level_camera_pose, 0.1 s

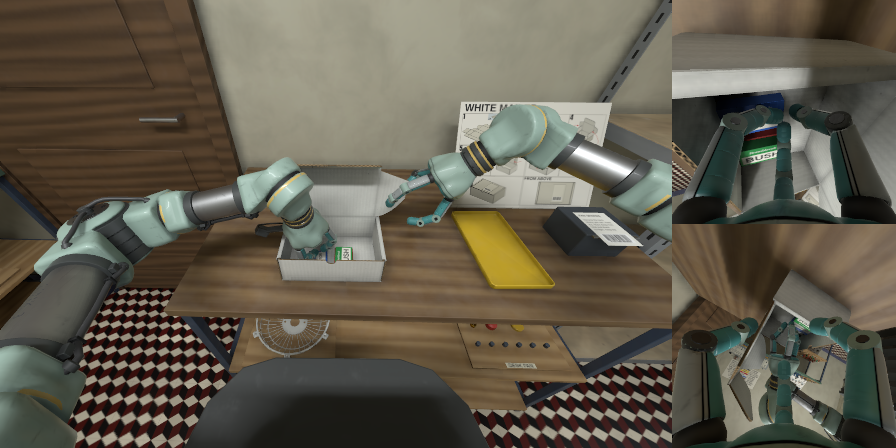R 145 329 432, -66 73 14, -10 10 -99, 66, tips 0 -41 146, 35 20 146, -36 21 146. L -47 441 404, 15 94 31, -55 -18 82, 10, tips 0 15 147, 7 -5 143, -13 -8 146. Base. Head 1 42. Camera 473, 0 67 75, 100 0 0
R536582358434573514490510401066t500500500i500500500m500500500 L488610351515594531445482582010t500500500i500500500m500500500 B500500500 E500500

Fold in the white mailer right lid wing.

R534582351433573515484505401066i501500500 L488612351515594531445482582018i511495506
